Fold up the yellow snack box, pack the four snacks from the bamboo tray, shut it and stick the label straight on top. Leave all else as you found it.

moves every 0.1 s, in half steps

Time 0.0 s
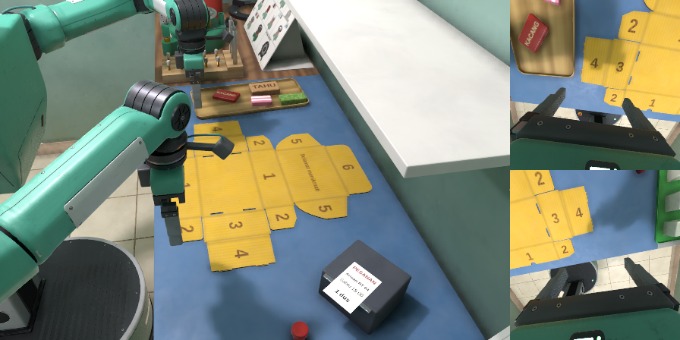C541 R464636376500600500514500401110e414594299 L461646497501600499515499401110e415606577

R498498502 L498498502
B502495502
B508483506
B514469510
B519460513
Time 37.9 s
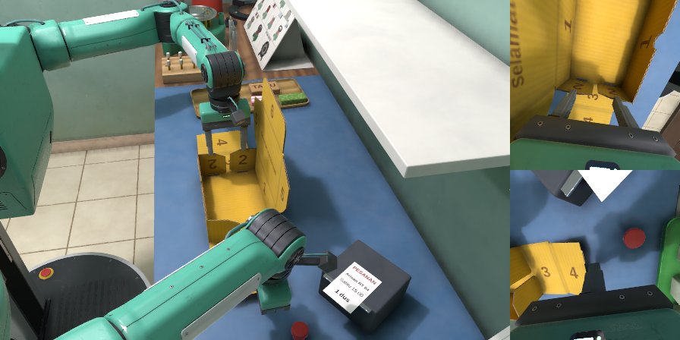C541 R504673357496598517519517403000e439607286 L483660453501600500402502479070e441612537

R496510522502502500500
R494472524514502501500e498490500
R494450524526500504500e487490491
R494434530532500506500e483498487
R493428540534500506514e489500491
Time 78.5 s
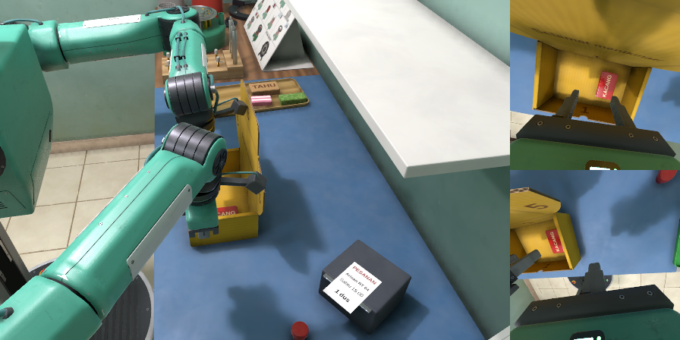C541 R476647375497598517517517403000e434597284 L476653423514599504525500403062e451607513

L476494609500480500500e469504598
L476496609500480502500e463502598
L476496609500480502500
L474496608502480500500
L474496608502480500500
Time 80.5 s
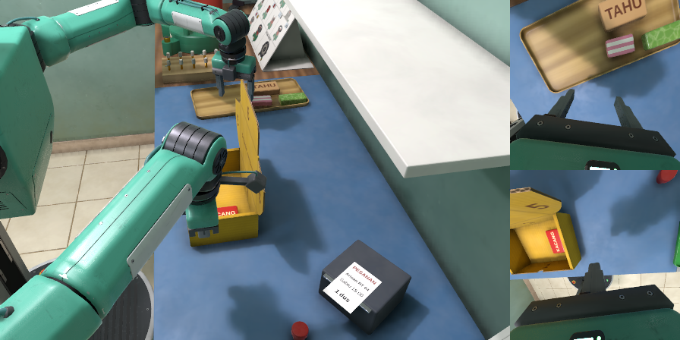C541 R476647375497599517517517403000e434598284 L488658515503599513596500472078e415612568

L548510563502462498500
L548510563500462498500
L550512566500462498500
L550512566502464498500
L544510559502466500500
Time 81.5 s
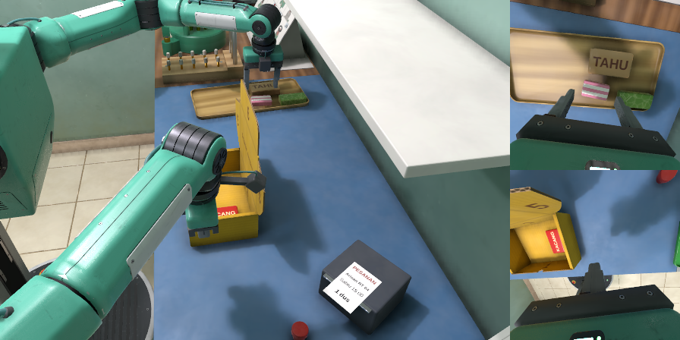C541 R476647375497599517517517403000e434598284 L505662537498599514599500515078e419614564

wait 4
L498498498
hold
hold
hold
L498536504500502500503e502510498
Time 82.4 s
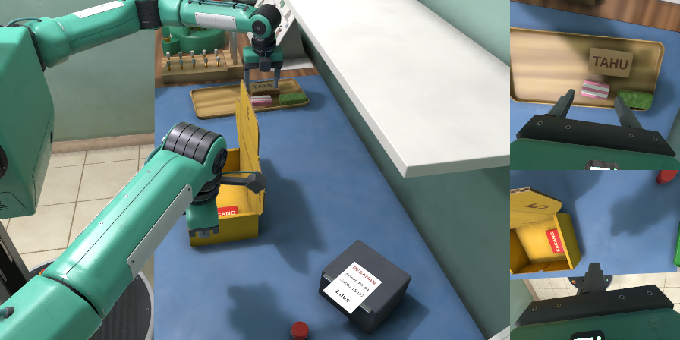C541 R476647375497599517517517403000e434598284 L505662537498599514599500515078e419614564

L500570506
L500574506500504500500
L500550504
L498522502
hold
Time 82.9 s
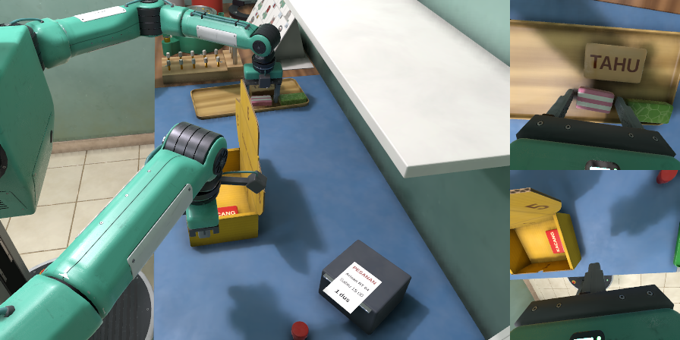C541 R476647375497599517517517403000e434598284 L505676538498599514599500513081e419619564

hold
L498498500500500498497
hold
L498498500500500500497
hold
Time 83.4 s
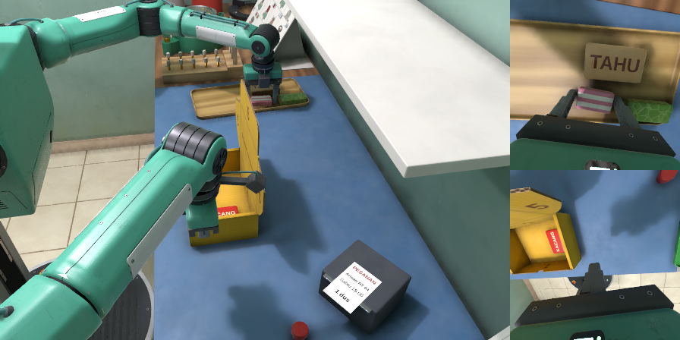C541 R476647375497599517517517403000e434598284 L505676538499599514599500513075e419619564

L498498500500500500497
hold
L498498500500500500497
hold
L498498500500500500497
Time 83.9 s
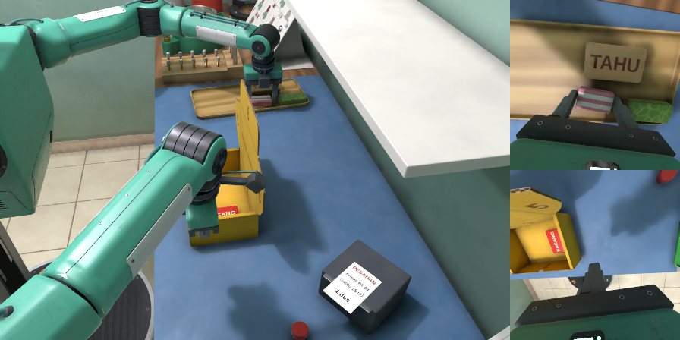C541 R476647375497599517517517403000e434598284 L505676538498599514599500513069e419619564

hold
L498498500500500500497
hold
L498492500
L498456500500500500497
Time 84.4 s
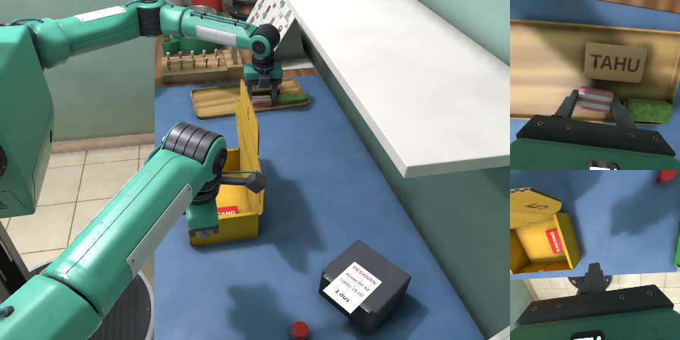C541 R476647375497599517517517403000e434598284 L505675538498599514599500513063e419619564

L498420500
L498432500e504466498
L498472500500500500497e504482496
Le506498494
hold
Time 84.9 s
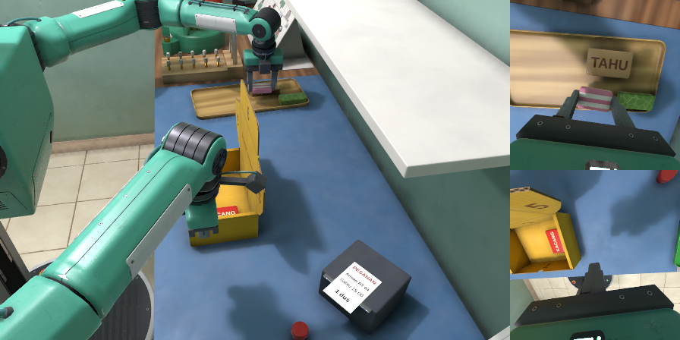C541 R476647375497599517517517403000e434598284 L505664537498599514599500513060e419614564

L498500502500500500497
hold
hold
L476492472500516500500
L456486445500530500497
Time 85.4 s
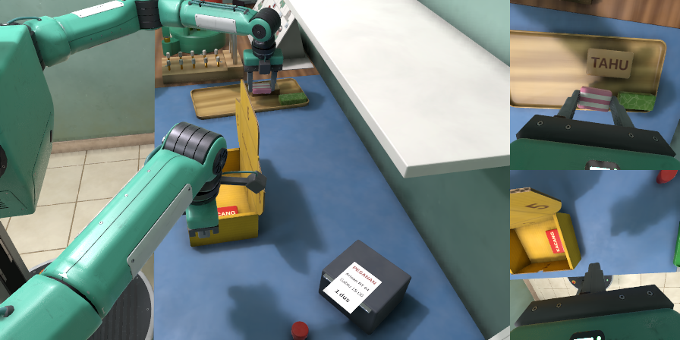C541 R476647375497599517517517403000e434598284 L504664536498599514600500509058e419614565

L445482430500538498500
L445482432500538500500
L445484432500540500500
L447484430500540502500e498494504
L447482430498540502500e498492502
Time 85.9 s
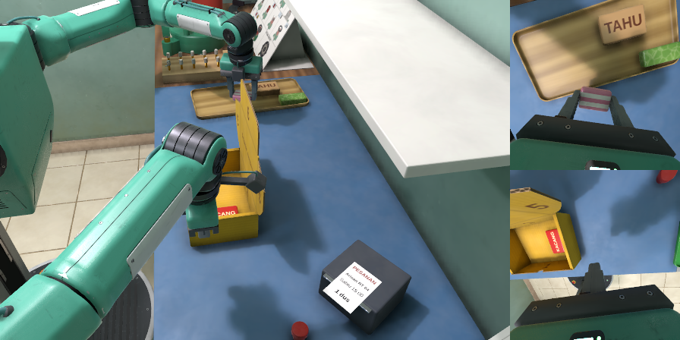C541 R476647375497599517517517403000e434598284 L490660518504599514597500474056e415613568

L445482432498538502497e500492500
L445484432500538500496e502492498
L447484432500538500508
L447484430500538502508
L447482432498538502500
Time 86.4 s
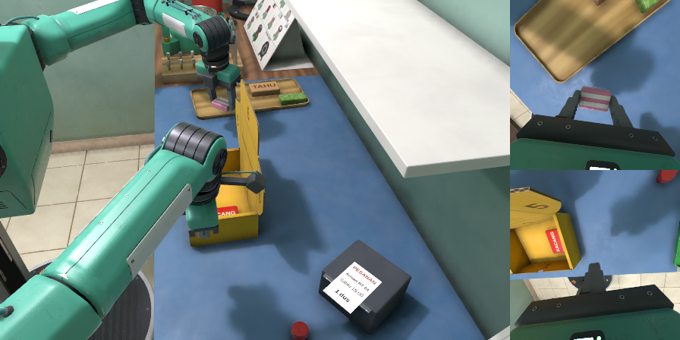C541 R476647375497599517517517403000e434598284 L477656500509599512582500443055e416611567

L449484430498540500500
L453486429500538500500
L465488421500536500500
L478490412500532502500e549488455
L495492403500528502500
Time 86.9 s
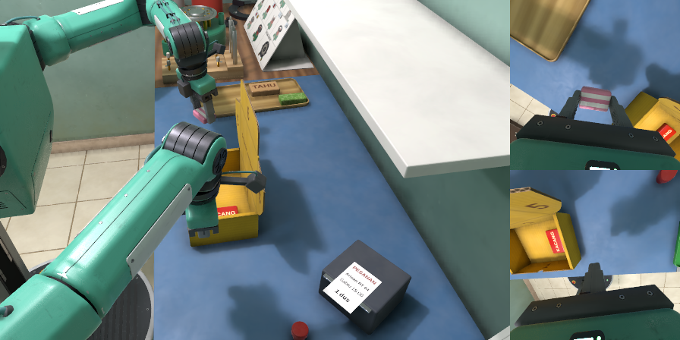C541 R476647375497599517517517403000e434598284 L466653480512599509559500419055e423609560

L509494396500522500500
L519496393498520500500
L523498393498520500500
L525500394498520498500
L525500394500520498500e553494407
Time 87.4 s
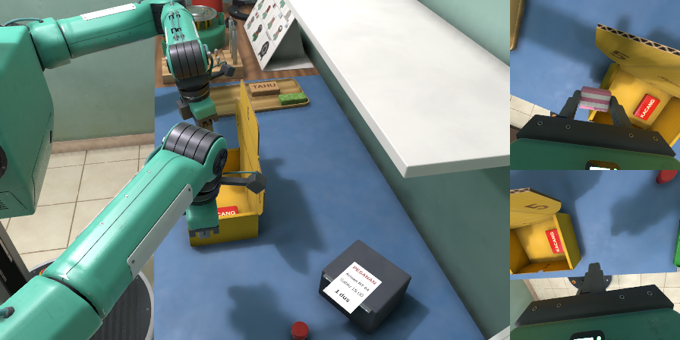C541 R476647375497599517517517403000e434598284 L471653453513599506543500410055e440608538

L525498394500520500500e547492405
L525498394498520500500e541494403
L525498394498520498500
L525502397498520498500
L523516405500518498500
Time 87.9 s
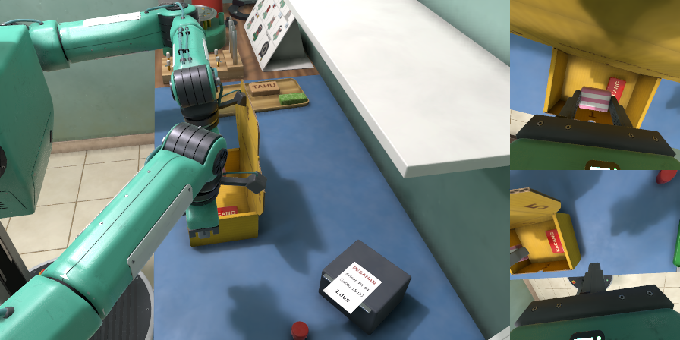C541 R476647375497599517517517403000e434598284 L478653425513599504526500403055e451607513

L520536419500516500500
L511562451
L503580482498504498500
L498574502e500538500
L498552506498500500522e500522500
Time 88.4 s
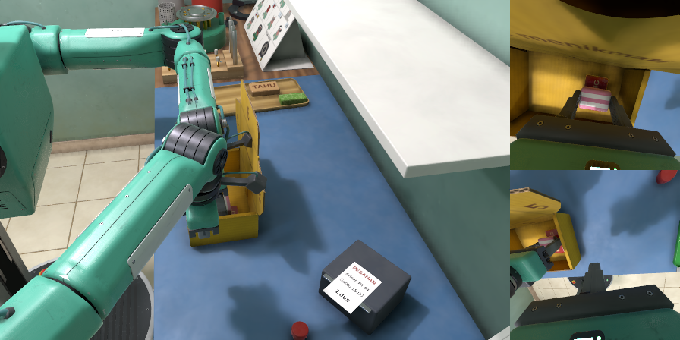C541 R476647375497599517517517403000e434598284 L481667413514599503518501402055e453615502

L498524504e500514498
L498508502500500500500
hold
hold
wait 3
L498496502
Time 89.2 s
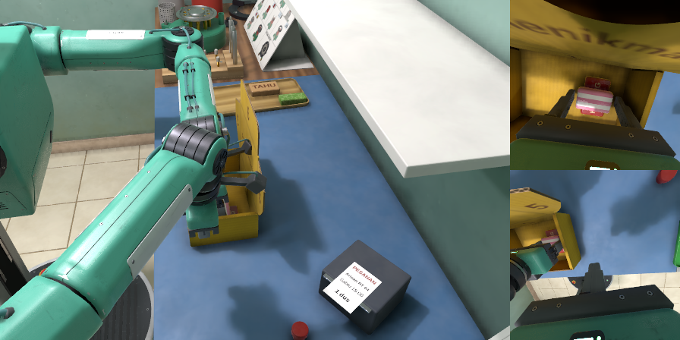C541 R476647375497598517517517403000e434598284 L482672413514599503518500402077e453617502

hold
hold
hold
L492454501
L486412505
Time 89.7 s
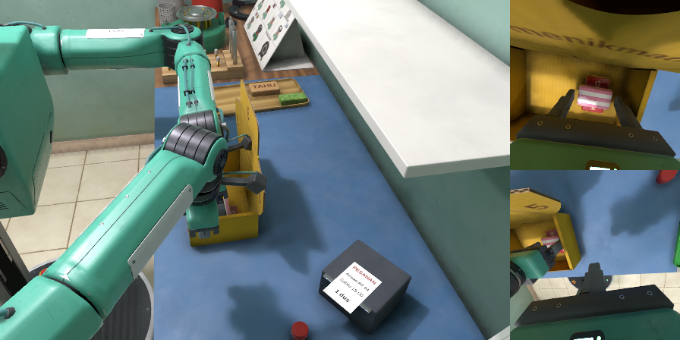C541 R476647375497598517517517403000e434598284 L481666413514599503518500402077e453615502

L478400525
L474422550
L475452578e483472575
L475480599
L474496608
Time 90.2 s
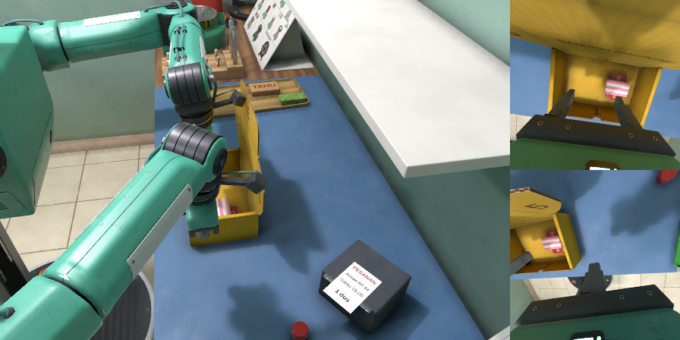C541 R476647375497598517517517403000e434598284 L475653431515599503518500402077e449606517

L474498610
L474496608
L474496608
L474496608e443504596
L474496610500498502500e435500596
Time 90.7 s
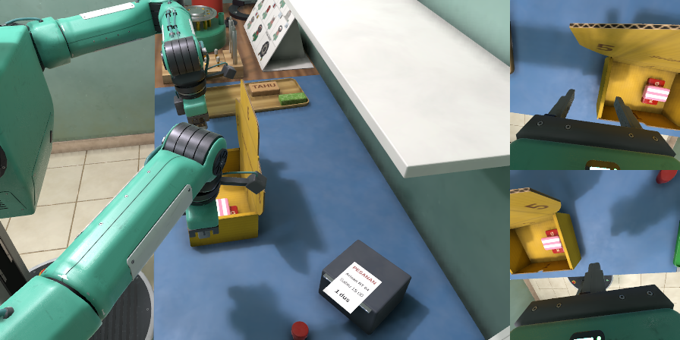C541 R476647375497598517517517403000e434598284 L469652459515599502518500402077e437608544

L474496608
L479496607500500500497
L487498607502500500496
L499500608502500500497
L521504604
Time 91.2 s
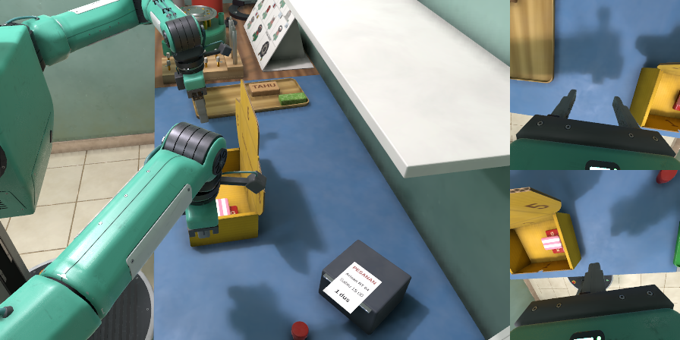C541 R476647375497598517517517403000e434598284 L466652486514599503518500402071e418610565

L541508601500498500500
L554510596e460502527
L556510592
L556508592
L556508594
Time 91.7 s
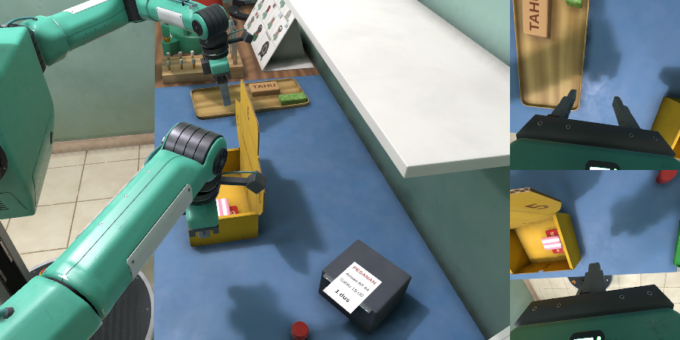C541 R476647375497599517517517403000e434598284 L481655511514599503519500402071e407612573

L555508596
L556510594
L556510592
L556510592e504500498
L556508592500498500500e510496495
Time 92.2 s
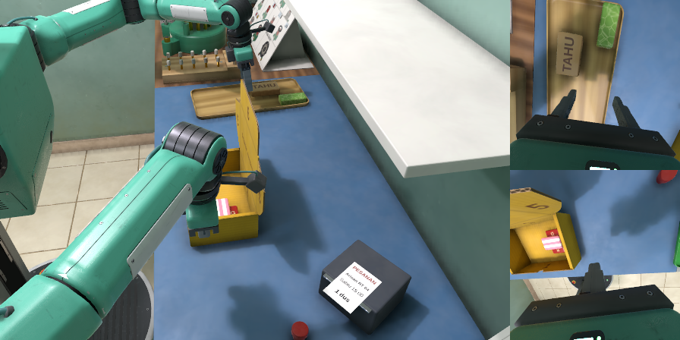C541 R476647375497599517517517403000e434598284 L496657536514599503519500402071e404613575

L556508594
L556508592
L552508584
L532504554
L511500519
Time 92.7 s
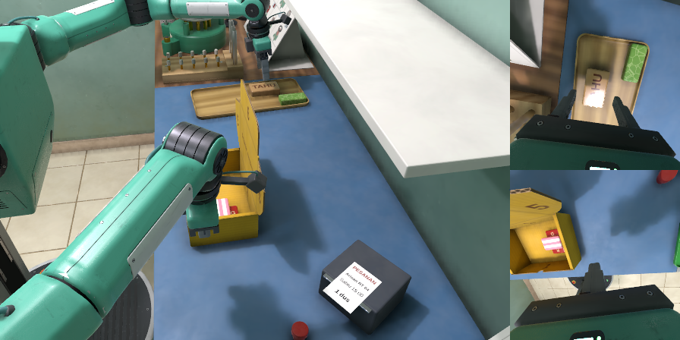C541 R476647375497599517517517403000e434598284 L507660555513599502520499402071e408614572

hold
hold
hold
hold
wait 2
L500498496
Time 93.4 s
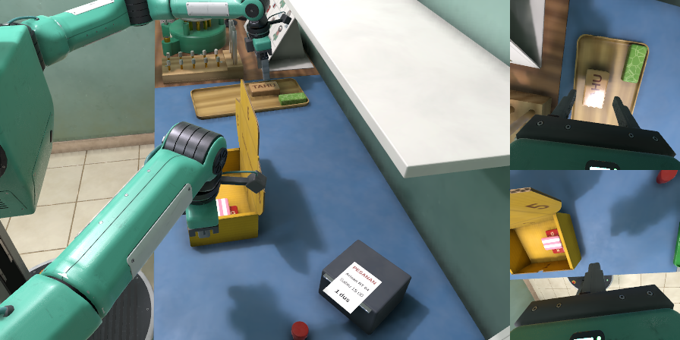C541 R476647375497599517517517403000e434598284 L507659555514599503520500402071e408614572

hold
hold
hold
L498530496500500500497
L501558492
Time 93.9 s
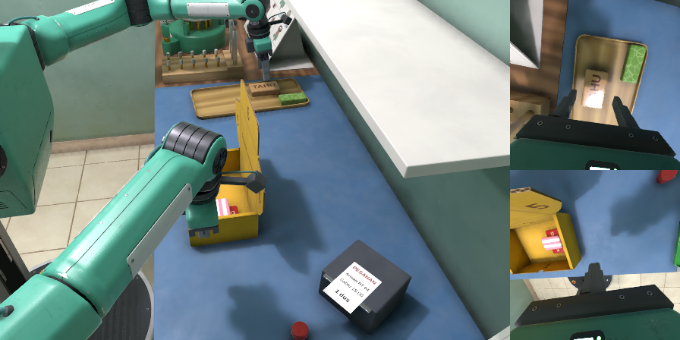C541 R476647375497599517517517403000e434598284 L508660555514599503520500402070e409615572

L500568494
L500552498
L498538500e506508496
L498528498e504508496
L498512500e506504496
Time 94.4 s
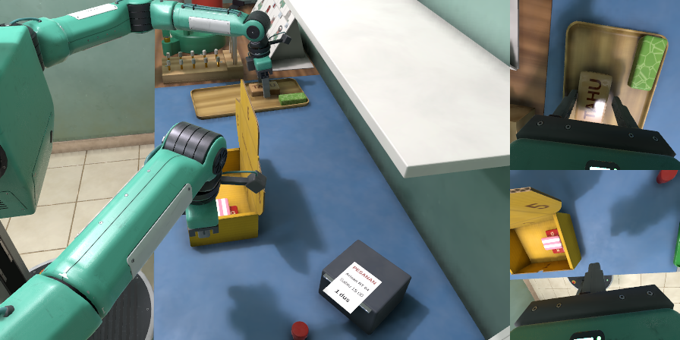C541 R476647375497599517517517403000e434598284 L508674554514599503520500402068e409619572

hold
L498498500
L498498500500500500497
L498498500
L498498500500500500497
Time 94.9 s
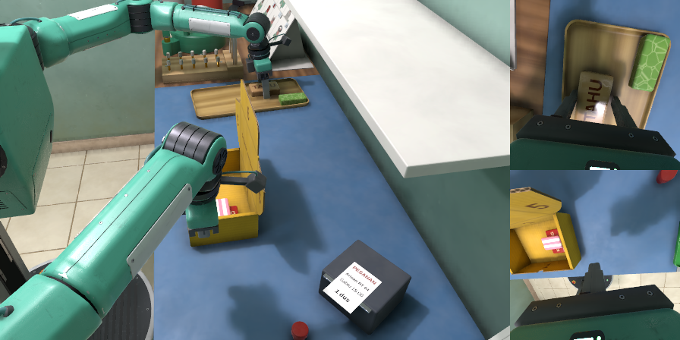C541 R476647375497599517517517403000e434598284 L508676554514599503520500402065e409620572

hold
L498498500500500500497
hold
L498498500500500500497
hold
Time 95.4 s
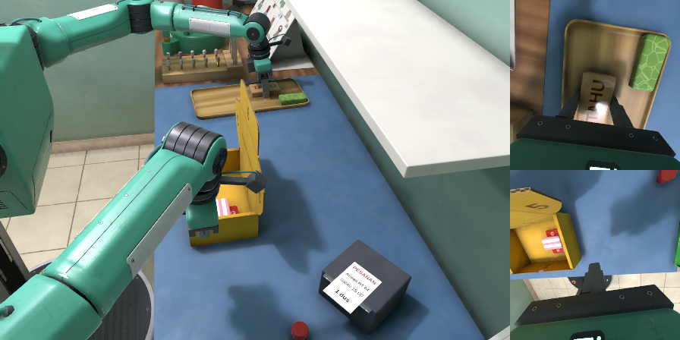C541 R476647375497599517517517403000e434598284 L508676554514599503520500402056e409620572

L498498498500500500497
hold
L498490500
L498454500500500500497
L500420500
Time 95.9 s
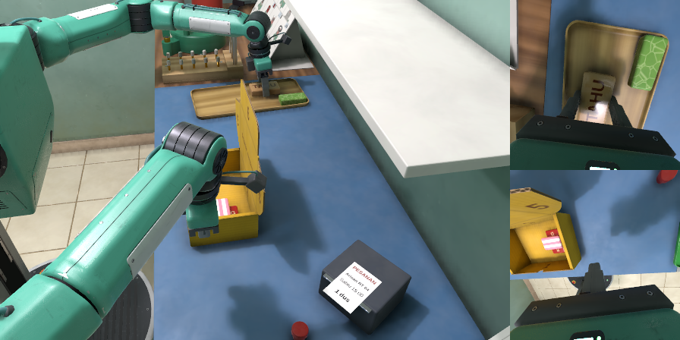C541 R476647375497599517517517403000e434598284 L508675553513599503520500402053e409619572

L498432500
L498472500
L498498500500500500497
hold
L494496494
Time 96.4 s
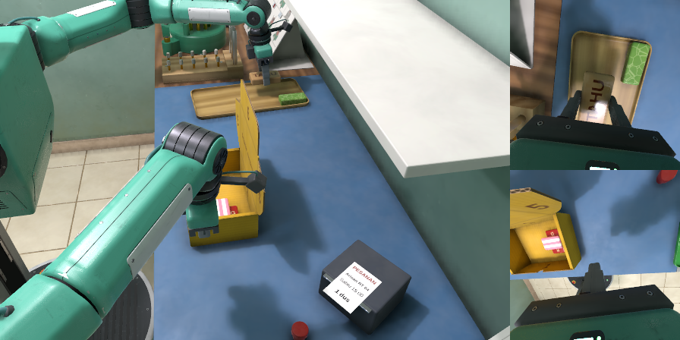C541 R476647375497599517517517403000e434598284 L508665553513599503520500402051e409616572

L475490462
L453484429
L440482410e483494511
L438484406e489488507
L438484406500502500500e494492504
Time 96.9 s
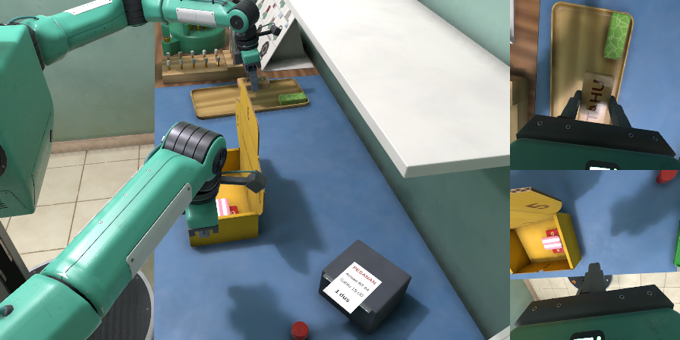C541 R476647375497599517517517403000e434598284 L497661537514599503520500402051e405614574

L438484406
L438482406
L438484406
L438484406
L438484406
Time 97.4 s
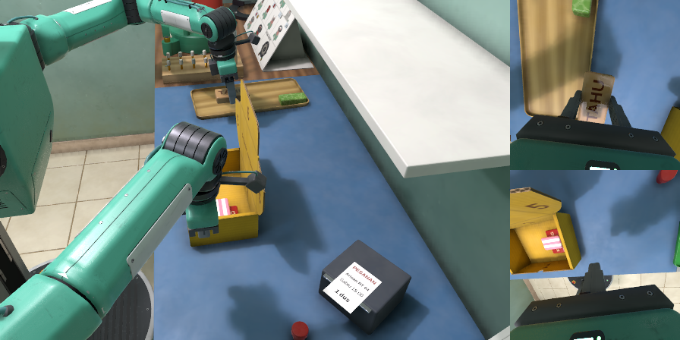C541 R476647375497599517517517403000e434598284 L482658513514599503519500402051e406614574

L438482406e529488484
L440482408e534486476
L445484404500502500500e542488471
L453486400e555490458
L471488396
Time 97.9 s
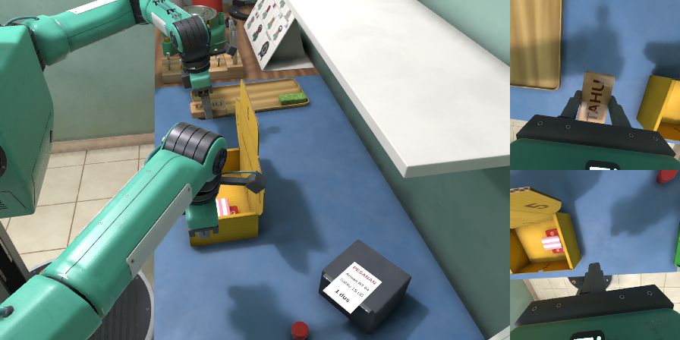C541 R476647375497599517517517403000e434598284 L468654488514599503519501402051e416611567

L489492393
L509496392
L521498393
L527498394e570492411
L527498394
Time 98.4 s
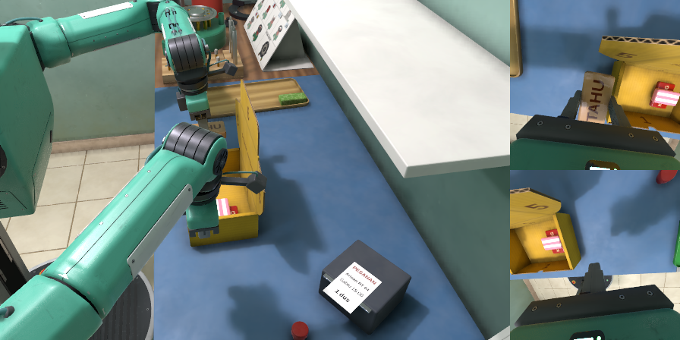C541 R476647375497599517517517403000e434598284 L470653462513599503519501402051e436609546

L527498396
L527504398
L522530417
L514562441
Re502500500 L506586472e510544475
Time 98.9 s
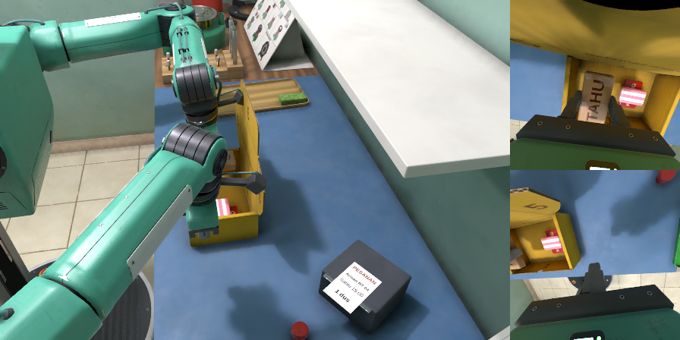C541 R476647375497598517517517403000e434598284 L477660436513599504519501402051e447612524

L503590492
L498574502
L496550504498502498516
L498524504
L498508502
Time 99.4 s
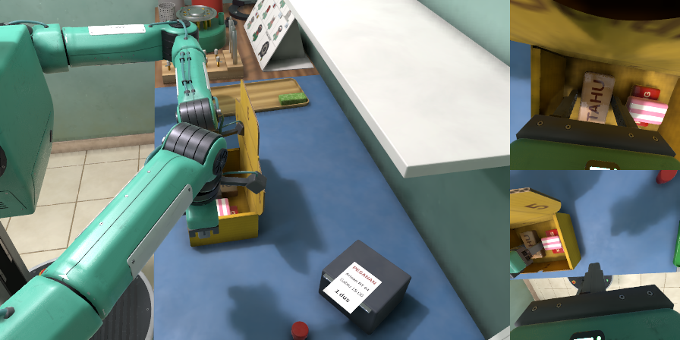C541 R476647375497599517517517403000e434598284 L477676435514599503518500402066e447621524

hold
hold
hold
L492456499
L486414501
Re502498502 L483390507e500438506
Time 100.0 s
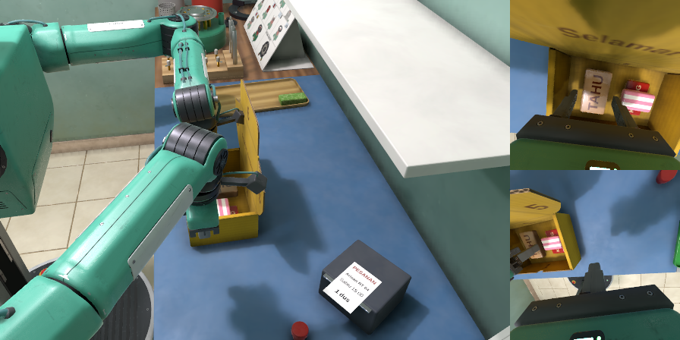C541 R476647375497598517517517403000e434598284 L476665435514599502518500402067e447617524

L480402523
L478432555
L476464587
L475486605500498502500
L475492606
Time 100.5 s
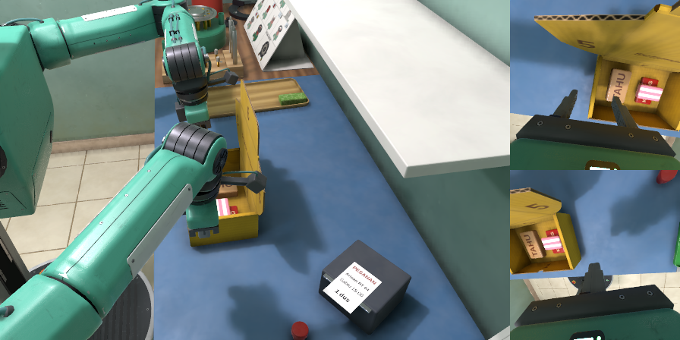C541 R476647375497598517517517403000e434598284 L470653453514599502519500402067e440609539

L475494604e440502590
L475496604e434498586
L477496607502498500500
L485496607502498500497
L511498601
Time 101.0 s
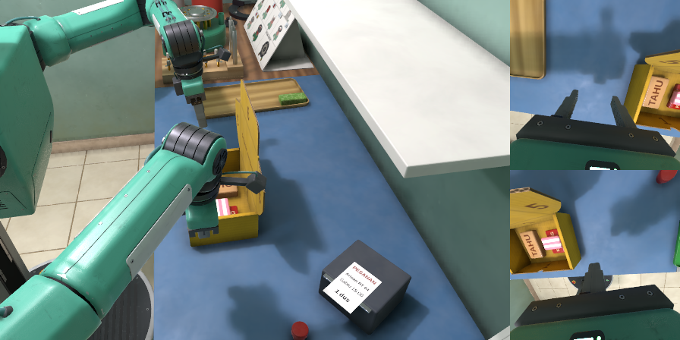C541 R476647375497598517517517403000e434598284 L466652478514599503519500402064e423609561

L540504593500500500497
L564508583
L575508573500498500497
L580508568e496502504
L581508570502498500497e504500496
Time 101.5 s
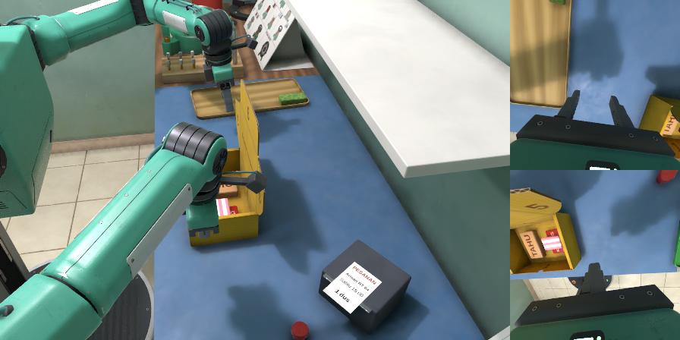C541 R476647375497599517517517403000e434598284 L484654500513599503520500402054e415612568

L581508570e508504495
L582510568e513506489
L582508568e517502485
L580510568500498498500e521504483
L581508568e525506480
